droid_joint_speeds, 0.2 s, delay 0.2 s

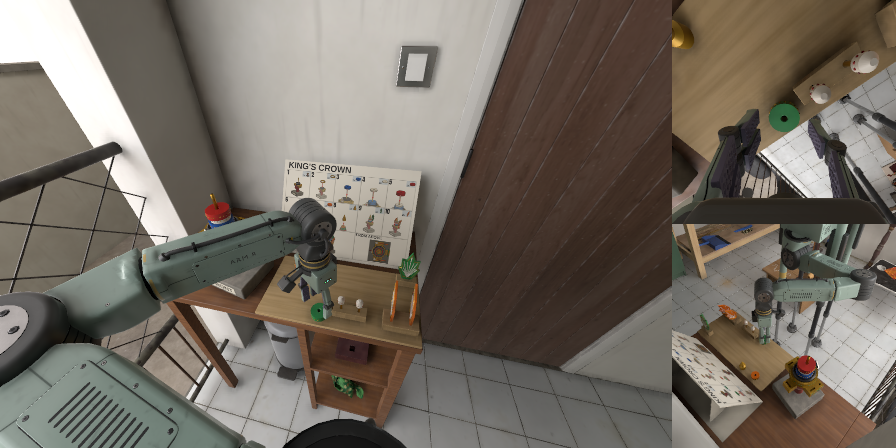R joints -79 101 84 130 -102 -88 -6, 578 79 62, 0 0 -100, -71 -70 0, 59. Torso joints 605. Camera 242 7 568, 79 7 -61, 8 -100 0

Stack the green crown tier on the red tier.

[0.01, -0.09, 0.16, 0.02, 0.17, 0.07, -0.02, 0.51, 0.000]
